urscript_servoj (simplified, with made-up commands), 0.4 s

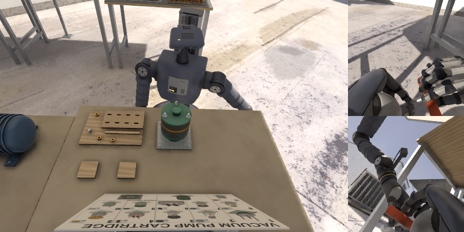R joints 10 6 -38 64 125 -65 -119, 363 119 333, -2 89 -46, 1 46 89, 28, tips 15 25 124, 21 69 125, 4 68 125, -12 69 121, -27 71 109. L joints -15 50 -33 115 11 -23 80, 367 161 314, 7 -64 -76, -99 -15 3, 0, tips 15 -36 124, 17 -53 126, 7 -45 63, -10 -43 56, -22 -42 51. Torso joints 283. Base. Camera 1024 144 1490, -65 -11 -75, -23 97 6
right: servoj([0.1692, 0.1115, -0.6590, 1.1202, 2.1730, -1.1362, -2.0712])
right: rq_move(181)
right: set_thumb([0.015, 0.025, 0.124])
right: set_index([0.021, 0.069, 0.125])
right: set_middle([0.004, 0.068, 0.125])
right: set_ring([-0.012, 0.069, 0.121])
right: set_little([-0.027, 0.071, 0.109])
left: servoj([-0.2700, 0.8744, -0.5767, 2.0135, 0.1840, -0.3990, 1.3929])
left: rq_move(255)
left: set_thumb([0.015, -0.036, 0.124])
left: set_index([0.017, -0.053, 0.126])
left: set_middle([0.007, -0.045, 0.063])
left: set_ring([-0.010, -0.043, 0.056])
left: set_little([-0.022, -0.042, 0.051])
set_torso([0.283])
set_base([0.000, 0.000, 0.0000])

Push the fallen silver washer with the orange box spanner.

right: rq_move(212)
right: set_thumb([0.015, 0.032, 0.124])
right: set_index([0.021, 0.061, 0.126])
right: set_middle([0.004, 0.062, 0.125])
right: set_ring([-0.012, 0.062, 0.122])
right: set_little([-0.027, 0.064, 0.109])
left: servoj([-0.2702, 0.8752, -0.5764, 2.0143, 0.1845, -0.3987, 1.3933])
left: set_thumb([0.020, -0.061, 0.114])
left: set_index([0.021, -0.027, 0.113])
set_base([0.000, 0.000, 0.0002])
